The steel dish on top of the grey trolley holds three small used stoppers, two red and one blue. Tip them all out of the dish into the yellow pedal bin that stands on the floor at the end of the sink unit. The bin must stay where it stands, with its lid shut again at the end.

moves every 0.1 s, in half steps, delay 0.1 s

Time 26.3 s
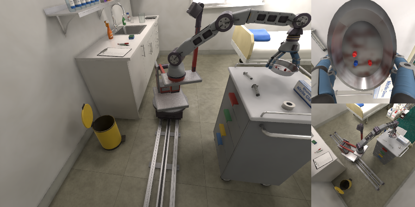C541 R691617466497598479599500485126t519426645i518571646m482571647r482427646e607559518

hold
hold
R488498498i500485504r500528506
R475496495500502500500
R455494492500508500500
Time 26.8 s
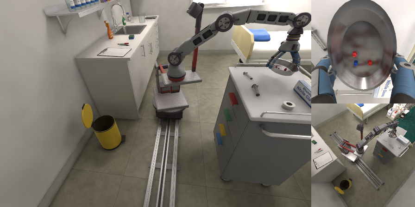C541 R690616466497598479599500485126t519426645i518571646m482571647r482427646e607558518

R436494489500514500500
R411492486500522500500
R392492484500528500500
R374492480500538500500
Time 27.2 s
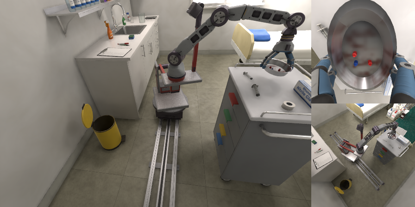C541 R678615464495598480597500476126t519426645i518571646m482571647r482427646e597549520

R363490481500546500500
R357492481500552500500
R356492483502554501500
R356496486502554501500
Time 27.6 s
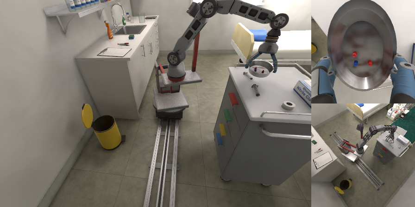C541 R650614460490598482585499447126t519426645i518571646m482571647r482427646e579536522

R355496487502554501500
R357496489499554502500
R355498490499554502500i500486504r500529506
R356498493500554503500
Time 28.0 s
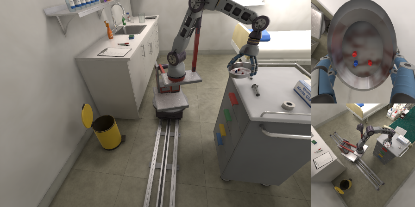C541 R620613457484598488559500419126t519426645i518571646m482571647r482427646e563529526

R356498496502554501500
R356498499502554501500
R355498500499554502500
R355500500499556502500
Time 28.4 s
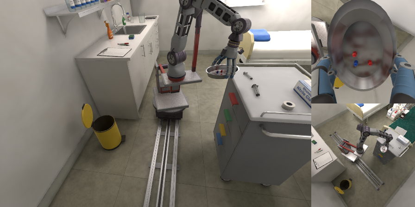C541 R590613456481598495524500403126t519426645i518571646m482571647r482427646e549524532

R355500503500556503500
R354504505502554501500
R356508506502554501500
R356512509499554502500
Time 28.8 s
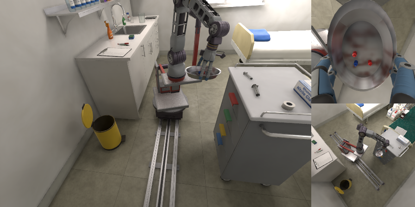C541 R560614457480598503484500401126t519426645i518571646m482571647r482427646e539522538

R359516511500554503500
R356522514500552503500i500487504r500530506
R358528516500552503500
R360534517499552502500
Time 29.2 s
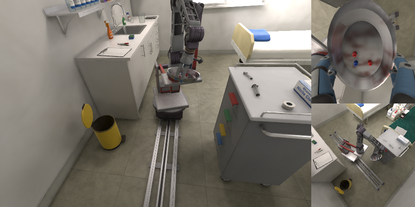C541 R531617460483598511448501415126t519426645i518571646m482571647r482427646e535522541

R361538518499552502500
R363544519502550501500
R363548522502550501500
R364556523500550503500
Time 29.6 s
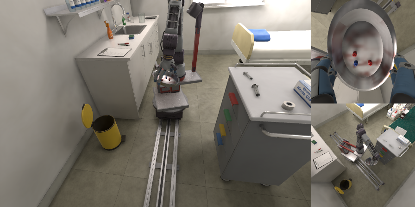C541 R503625465488598516420501439126t519426645i518571646m482571647r482427646e530522537

R368558526500550503500
R370562526500548503500
R372564527500546503500
R373568528500546503500
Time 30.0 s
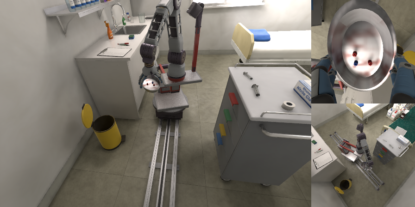C541 R473639471495598520403501476126t519426645i518571646m482571647r482427646e515526525

R374572531500546500500
R374576531499546502500
R378578532500546503500t499507502r500531506
R380580533500544503500
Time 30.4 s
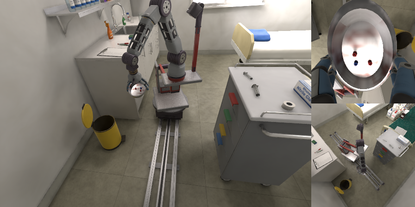C541 R451651478502598521400501505126t519426645i518571646m482571647r482427646e501532519

R381582535500544500500
R383586536499544502500
R384586537499544502500
R386588538497544503500
